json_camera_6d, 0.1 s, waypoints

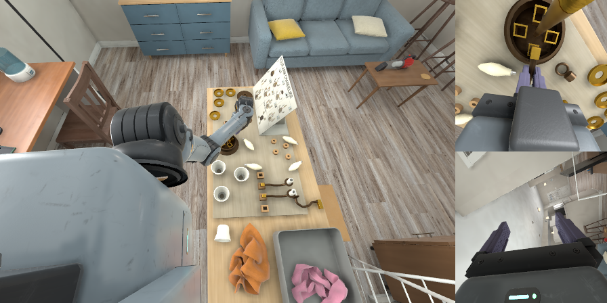R 453 483 29, 98 -11 -14, 16 20 97, 94. L 53 -123 1022, -17 55 82, -61 -71 36, 11. Base. Head 85 63. Camera 1757, 0 -45 -89
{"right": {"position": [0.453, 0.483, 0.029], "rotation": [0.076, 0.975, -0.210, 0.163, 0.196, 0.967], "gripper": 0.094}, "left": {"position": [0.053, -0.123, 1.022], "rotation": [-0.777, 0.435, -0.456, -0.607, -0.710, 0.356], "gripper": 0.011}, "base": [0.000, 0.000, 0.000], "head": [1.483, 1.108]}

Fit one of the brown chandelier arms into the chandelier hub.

{"right": {"position": [0.453, 0.483, 0.029], "rotation": [0.076, 0.975, -0.210, 0.163, 0.196, 0.967], "gripper": 0.094}, "left": {"position": [0.053, -0.120, 1.029], "rotation": [-0.780, 0.435, -0.450, -0.604, -0.713, 0.357], "gripper": 0.000}, "base": [0.000, 0.000, 0.000], "head": [1.481, 1.108]}
